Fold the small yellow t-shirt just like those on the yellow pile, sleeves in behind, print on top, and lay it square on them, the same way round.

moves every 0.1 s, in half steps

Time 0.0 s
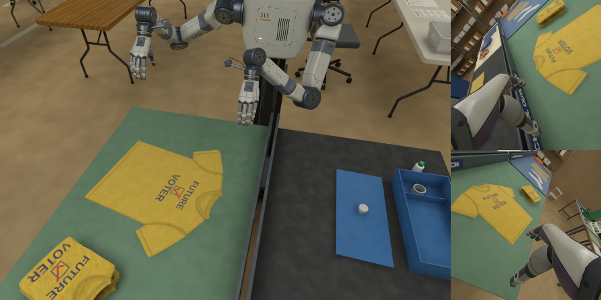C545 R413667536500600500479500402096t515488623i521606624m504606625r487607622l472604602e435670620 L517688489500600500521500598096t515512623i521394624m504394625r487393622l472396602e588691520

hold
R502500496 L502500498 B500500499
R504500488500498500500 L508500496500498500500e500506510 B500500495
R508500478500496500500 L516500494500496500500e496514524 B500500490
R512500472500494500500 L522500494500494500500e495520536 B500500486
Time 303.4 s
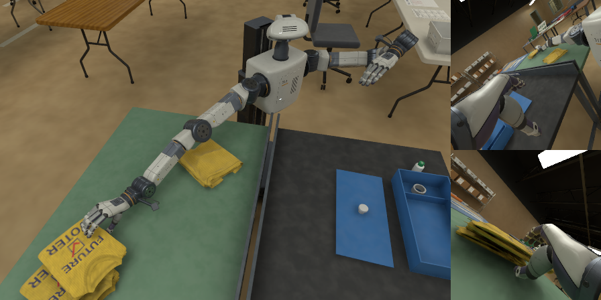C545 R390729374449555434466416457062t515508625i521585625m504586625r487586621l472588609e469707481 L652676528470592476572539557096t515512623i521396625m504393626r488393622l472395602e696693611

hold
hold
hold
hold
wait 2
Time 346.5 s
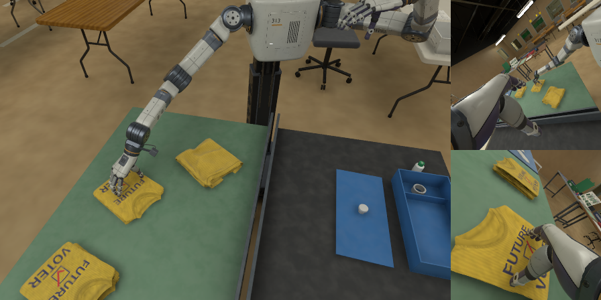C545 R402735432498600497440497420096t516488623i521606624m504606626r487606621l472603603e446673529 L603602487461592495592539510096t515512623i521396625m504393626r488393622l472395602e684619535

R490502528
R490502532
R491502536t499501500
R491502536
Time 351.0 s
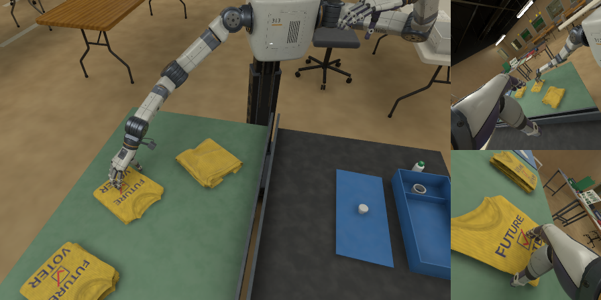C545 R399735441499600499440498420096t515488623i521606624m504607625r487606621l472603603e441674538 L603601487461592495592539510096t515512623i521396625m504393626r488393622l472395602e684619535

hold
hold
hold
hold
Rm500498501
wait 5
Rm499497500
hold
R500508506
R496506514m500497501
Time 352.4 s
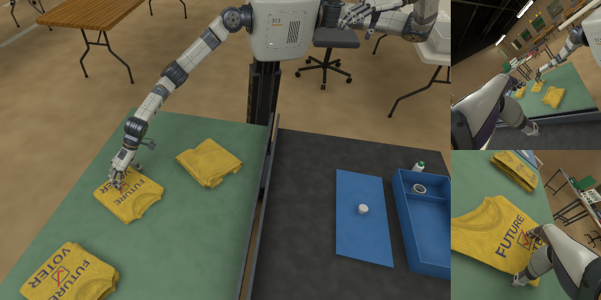C545 R399735441500600499440499420096t515488623i521606624m504607625r487606621l472603603e441674538 L603601487461592495592539510096t515512623i521396625m504393626r488393622l472395602e684619535

R494506520
R492506520
R492506522
R492506524m499496501
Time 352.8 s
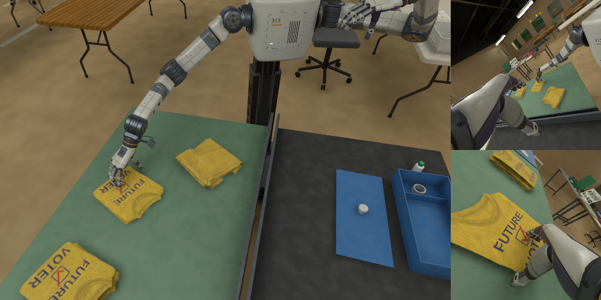C545 R398735445500600499440499420096t515488623i521606624m505608625r487606621l472603603e439673542 L603601487461592495592539510096t515512623i521396625m504393626r488393622l472395602e684619535

R490506526
R490506528502502498500m499495502
R490506530
R490506532e482488530
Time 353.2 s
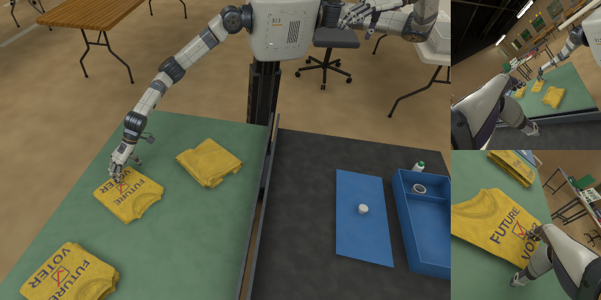C545 R396735450500600499440499420096t515488623i521606624m505607625r487606621l472603603e437673547 L603601487461592495592539510096t515512623i521396625m504393626r488393622l472395602e684619535

R491506536m498495501e482486532
R493506540
R493506544
R495506546
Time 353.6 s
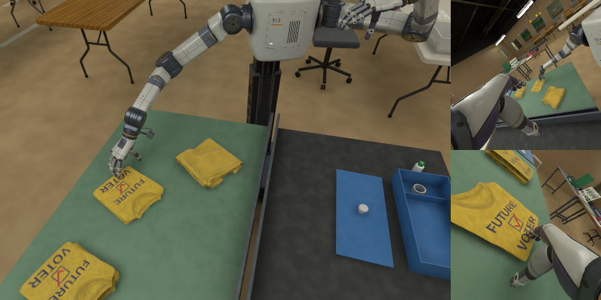C545 R395735457499600499440499420096t515488623i521606624m503606626r487606621l472603603e433670555 L603601487461592495592539510096t515512623i521396625m504393626r488393622l472395602e684619535

R497506550
R501506550
R501502534m500498500
Rm501502499
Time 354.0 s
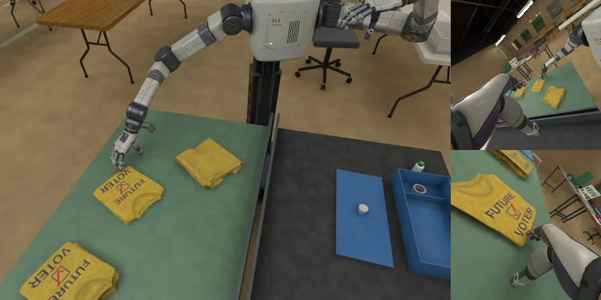C545 R394736465500600499439499420096t515488623i521607624m503603626r487606621l472603603e431668563 L603601487461592495592539510096t515512623i521396625m504393626r488393622l472395602e684619535

Rm501504499
R500502500
Ri499498501
hold
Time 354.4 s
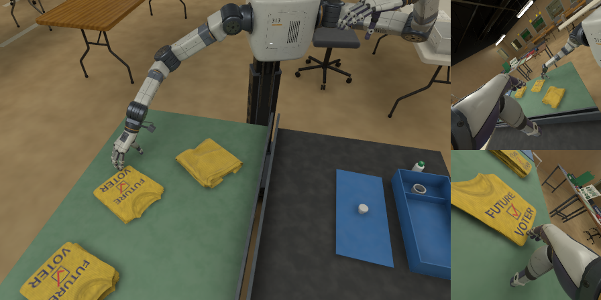C545 R395736466500600500440500420096t515488623i521607624m504606625r487606621l472603603e430668564 L603602487461592495592539510096t515512623i521396625m504393626r488393622l472395602e684619535

hold
Ri500498501
hold
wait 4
R504496502
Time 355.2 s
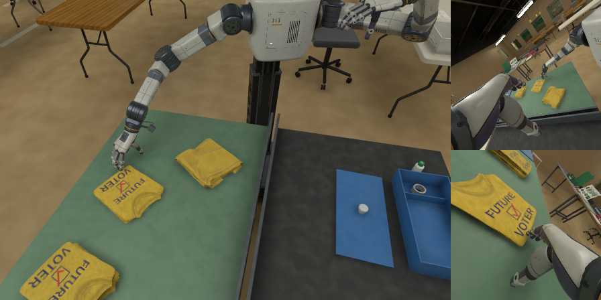C545 R395736466500600500440500420096t515488623i521606624m504606625r487606621l472603603e430668564 L603601487461592495592539510096t515512623i521396625m504393626r488393622l472395602e684619535

R508488502502496500500
R510482502500494500500
R510478500500494500500
R512476502500494500500i500501500
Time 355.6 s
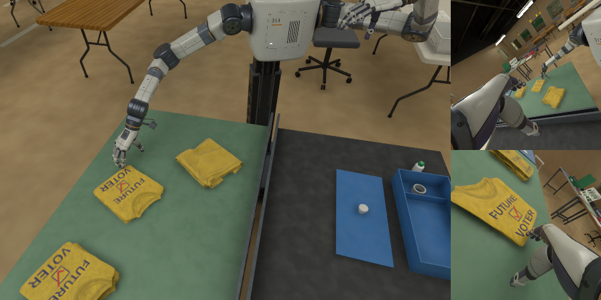C545 R397732466500600500442500418096t515488623i521604625m504606625r487606621l472603603e429666565 L603601487461592495592539510096t515512623i521396625m504393626r488393622l472395602e684619535

R512476502500492500500
R512476502500492500500
R514476502500494500500
R516476504500492500500
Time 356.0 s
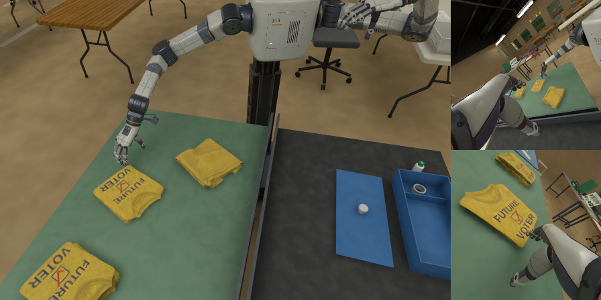C545 R399727467500600500446500416096t515488623i521604625m504606625r487606621l472603603e428664568 L603601487461592495592539510096t515512623i521396625m504393626r488393622l472395602e684619535

R516476504500490500500
R518476504500490500500
R520480502500490500500
R522486502500486500500
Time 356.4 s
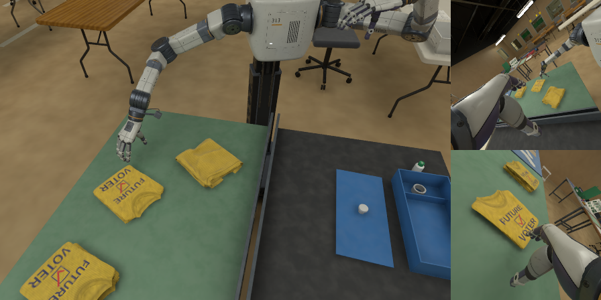C545 R403723468499600500453499412096t515488623i521604625m504606625r487606621l472603603e427661570 L603601487461592495592539510096t515512623i521396625m504393626r488393622l472395602e684619535

R524490504500482498500
R526492504500480498500
R528494504500478500500
R530494504500474500500
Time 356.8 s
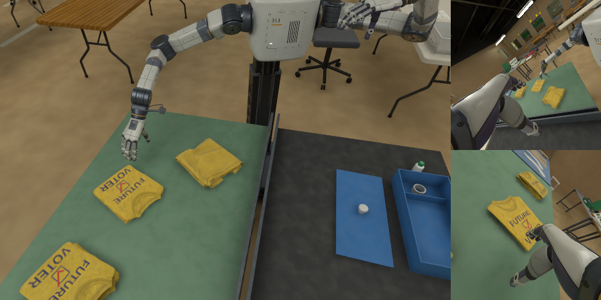C545 R409721468500600500467499406096t515488623i521604625m504606625r487606621l472603603e426660572 L603601487461592495592539510096t515512623i521396625m504393626r488393622l472395602e684619535

R532494504500472500500e492482506
R536494503500470500500
R538492503500468500500
R540494505500468498500
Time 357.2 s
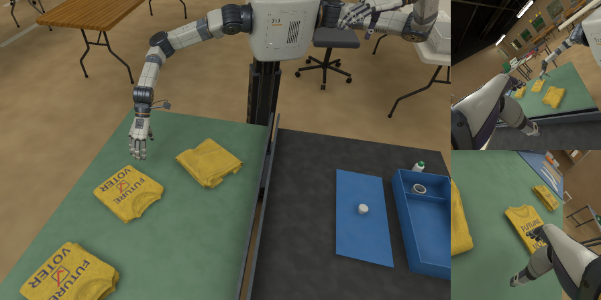C545 R416720469499600500488500401096t515488623i521604625m504606625r487606621l472603603e425656574 L603601487461592495592539510096t515512623i521396625m504393626r488393622l472395602e684619535

R542494505500468498500
R544494503500466500500
R544494505500464500500
R548496505500462500500
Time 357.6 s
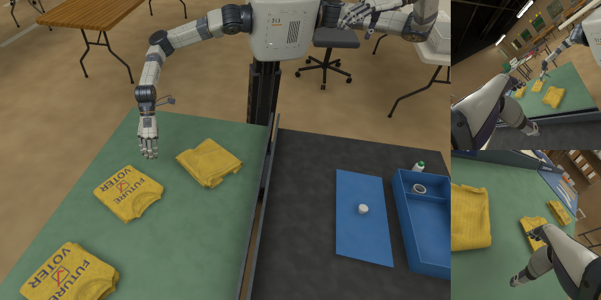C545 R424719470500600500509500400096t515488623i521604625m504606625r487606621l472603603e424655575 L603601487461592495592539510096t515512623i521396625m504393626r488393622l472395602e684619535

R548496503500462500500
R550496503502462500500
R550496503502462498500
R550496501500462498500
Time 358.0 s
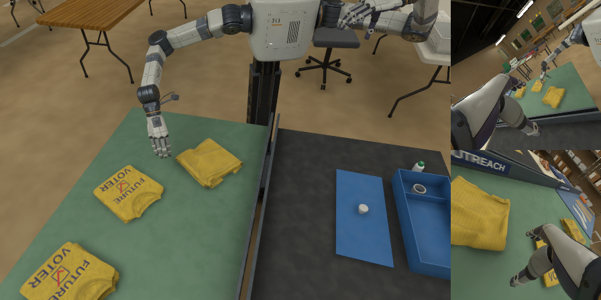C545 R434718471499600500536500407096t515488623i521604625m504606625r487606621l472603603e424655573 L603601487462592495592539510096t515512623i521396625m504393626r488393622l472395602e684619535

R550498501500462498500
R552496501500462500500e496490478
R550498501500462500500
R550498499500462500500
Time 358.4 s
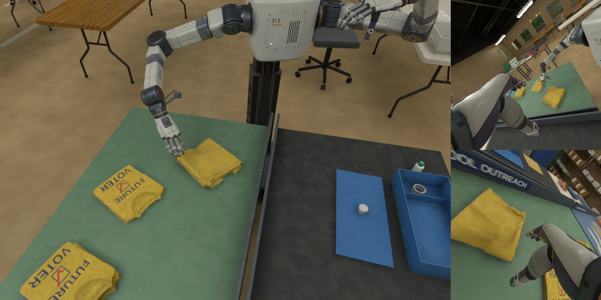C545 R446717472500600500562500422096t515488623i521604625m504606625r487606621l472603603e423653569 L603601487462592495592539510096t515512623i521396625m504393626r488393622l472395602e684619535

R550500497500462498500
R548500497500464498500
R546500497500464498500
R548502495500468500500
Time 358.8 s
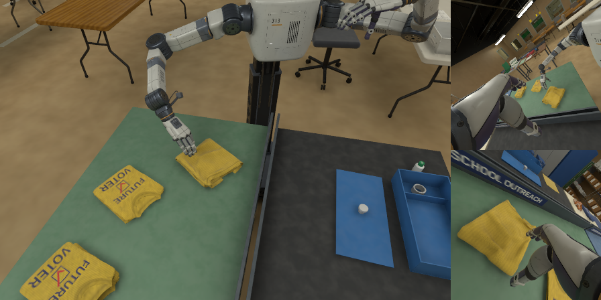C545 R456717471500600500580500441096t515488623i521604625m504606625r487606621l472603603e424653563 L603601487462592495592539510096t515512623i521396625m504393626r488393622l472395602e684619535

R550506493500470500500
R552508493500470498500
R550510495500472498500
R546512495500472498500
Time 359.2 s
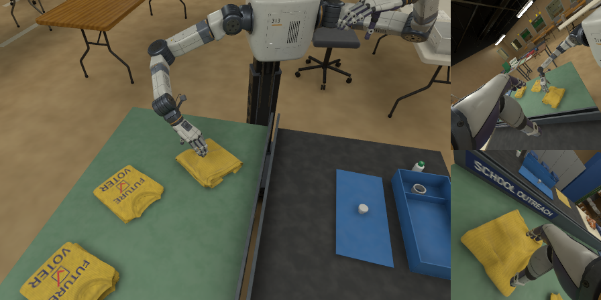C545 R465719470500600500590499456096t515488623i521604625m504606625r487606621l472603603e426658556 L603601487462592495592539510096t515512623i521396625m504393626r488393622l472395602e684619535

R544512495500474498500
R540512493500476500500
R536514495500478500500
R530516496500478500500
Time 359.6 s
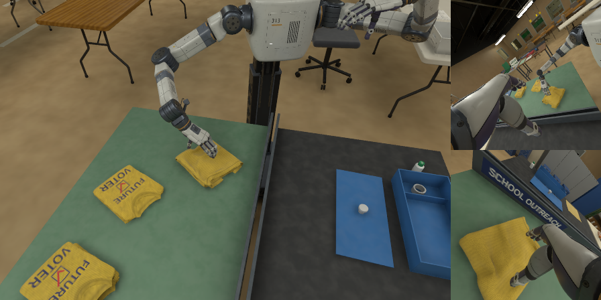C545 R474722469501600500597499475096t515488623i521604625m504606625r487606621l472603603e430664551 L603601487462592495592539510096t515512623i521396625m504393626r488393622l472395602e684619535

R526516496500478498500
R520514496500482498500
R516514498500484500500
R512514500500484500500
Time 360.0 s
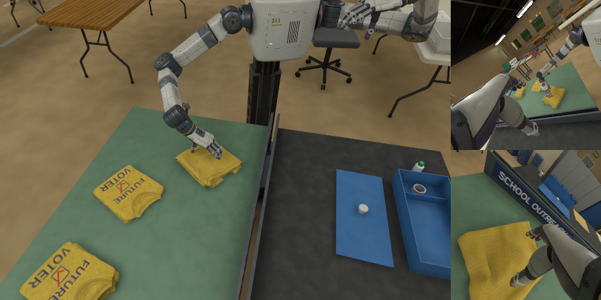C545 R478725468501600500599499488096t515488623i521604625m504606625r487606621l472603603e434668546 L603601487462592495592539510096t515512623i521396625m504393626r488393622l472395602e684619535

R510514498500486500500
R508518498500490500500
R506520498500494500500
R506524500
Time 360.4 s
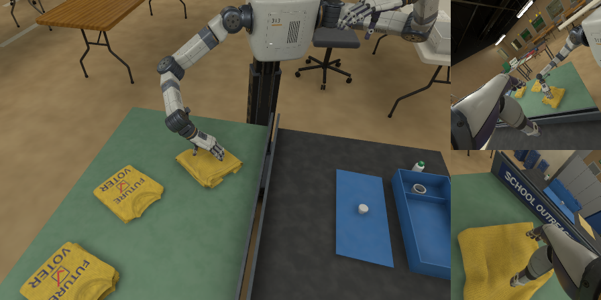C545 R480728468502600500600498494096t515488623i521604625m504606625r487606621l472603603e437671544 L603601487462592495592539510096t515512623i521396625m504393626r488393622l472395602e684619535

R504526500500498500500
R502528500500496500500
R502528498
R502526498500496500500
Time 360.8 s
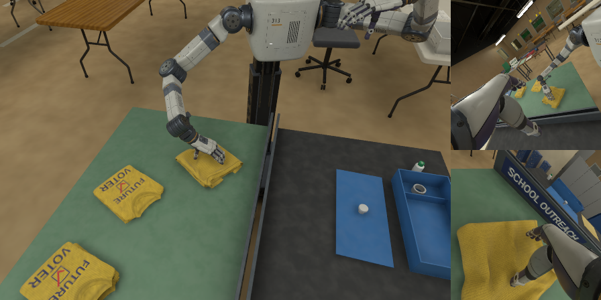C545 R480734468502600500600498496096t515488623i521604625m504606625r487606621l472603603e439674543 L603601487462592495592539510096t515512623i521396625m504393626r488393622l472395602e684619535

R502524500
R502516500
hold
hold
hold
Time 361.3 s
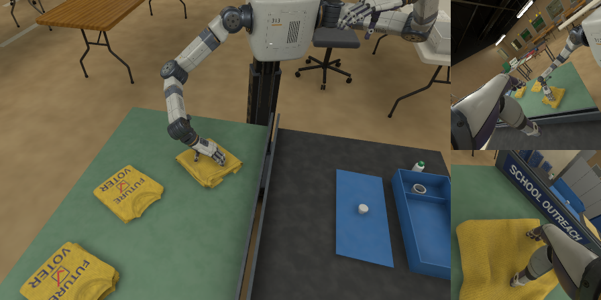C545 R480737468502600500600498497096t515488623i521604625m504606625r487606621l472603603e440675542 L603601487461592495592539510096t515512623i521396625m504393626r488393622l472395602e684619535

hold
R498504500
R498506500
R500508500
R500508500i500502499
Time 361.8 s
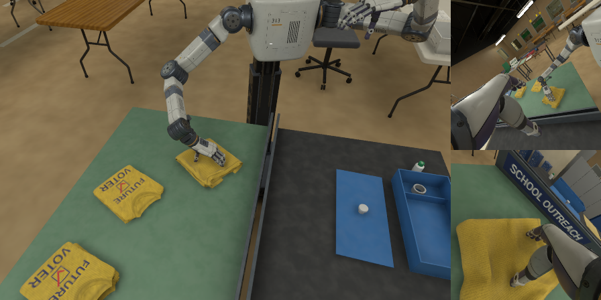C545 R480737468502600500600498497096t515487623i521604625m504606625r487606621l472603603e440675542 L603601487461592495592539510096t515512623i521396625m504393626r488393622l472395602e684619535

hold
Rt500501500i500503499
R500506500500500498500
Rt500502500i500504499
Rt501503500i500503499m501500500
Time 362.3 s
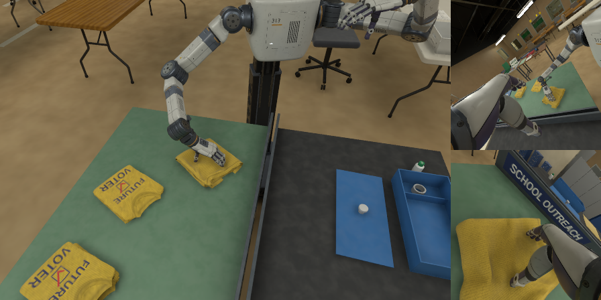C545 R480738468502600500600498497096t515487622i521606624m504606625r487606621l472603603e440676542 L603601487461592495592539510096t515512623i521396625m504393626r488393622l472395602e684619535

Rt501505501
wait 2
Ri501500500
Rt500504501
Ri501499500m500499500
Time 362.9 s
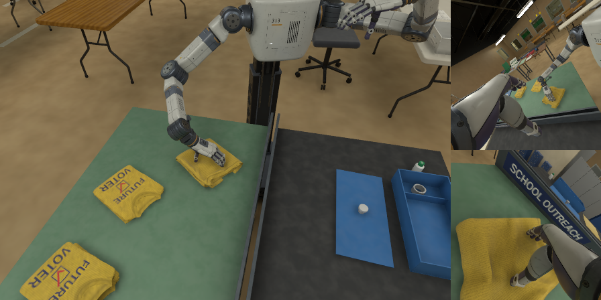C545 R480738468502600500600498497096t516489622i521608623m505607625r487606621l472603603e440676542 L603601487461592495592539510096t515512623i521396625m504393626r488393622l472395602e684619535

Rm499499500
hold
Ri500499501
hold
Ri499498501
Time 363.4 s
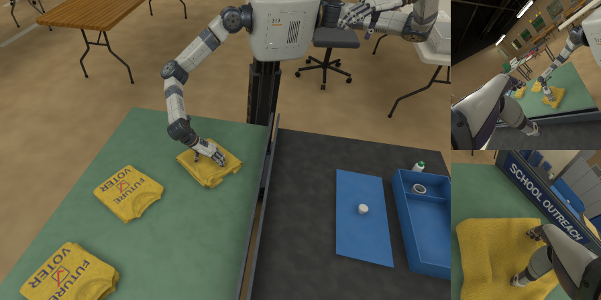C545 R480738468502600500600498497096t515489622i522607624m504606625r487606621l472603603e440676542 L603601487461592495592539510096t515512623i521396625m504393626r488393622l472395602e684619535

hold
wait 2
Ri500498500
hold
hold
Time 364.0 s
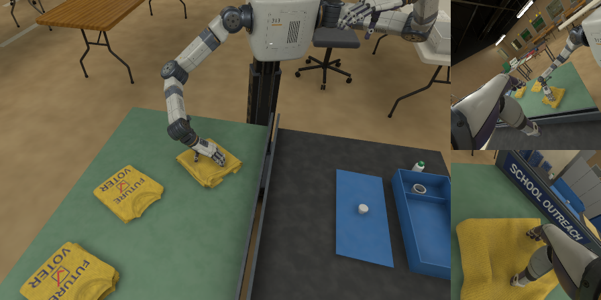C545 R480738468502600500600498497096t515489622i521605624m504606625r487606621l472603603e440676542 L603601487461592495592539510096t515512623i521396625m504393626r488393622l472395602e684619535

hold
Rm501500500
hold
Ri500498501
Ri500496501
Ri500495502
R500504502500506500500i500494502
R500504502500512500500i500494502m500500501
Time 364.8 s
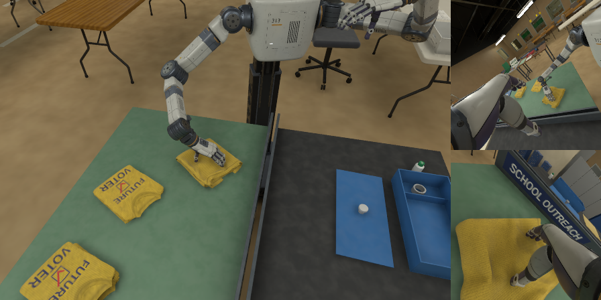C545 R480738468502600500600498496096t515489622i521602625m505606625r487606621l472603603e440675543 L603601487461592495592539510096t515512623i521396625m504393626r488393622l472395602e684619535

R500506502500516498500t500503501
R500506500500520498500i500495501
R500506500500524500500m499500500
R500506502500526500500t503503501
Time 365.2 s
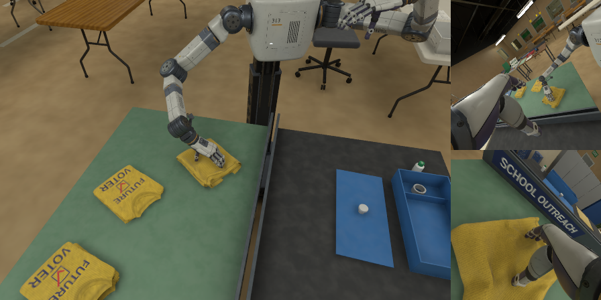C545 R480738468502600499598498483096t513490623i521598626m505606626r487606621l472603603e439675546 L603601487461592495592539510096t515512623i521396625m504393626r488393622l472395602e684619535

R500506502500528500500i499498500m499501499
R500506502500530498500t504502500e486492522
R498506502500530498500t505501500
R500506502500530500500
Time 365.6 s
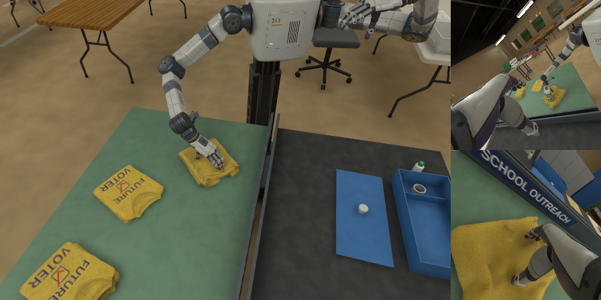C545 R480737468502600499594498466096t514491623i521597626m504607625r487606621l472603603e436673551 L603601487461592495592539510096t515512623i521396625m504393626r488393622l472395602e684619535

R502506502500530500500i499498501
R500504502500530498500t504501501
R500504502500530498500
R502506502500530498500
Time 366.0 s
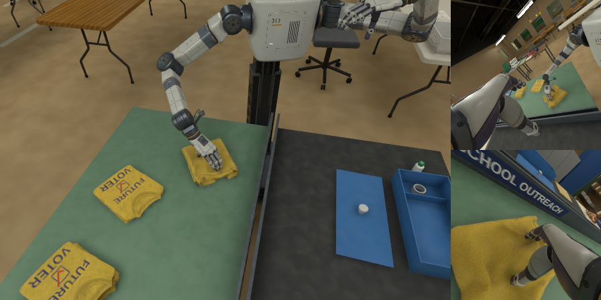C545 R480737468502600499584498446096t516490623i520596627m504607625r487606621l472603603e434672555 L603601487461592495592539510096t515512623i521396625m504393626r488393622l472395602e684619535

R502506504500530500500
R500506504500524500500i500501499m500499500
R500506502500514498500
Ri500502499
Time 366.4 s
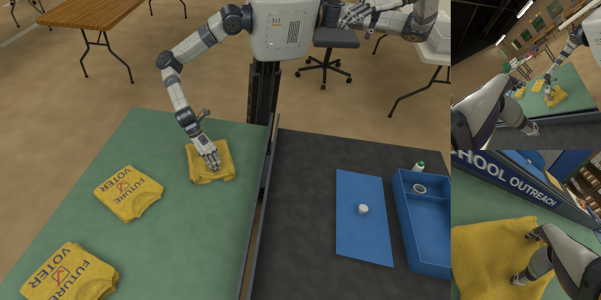C545 R481738468501600498574498433096t516490623i520596626m504606625r487606621l472603603e433671558 L603601487461592495592539510096t515512623i521396625m504393626r488393622l472395602e684619535

hold
hold
Ri500500501
Ri500499500
Ri500498500
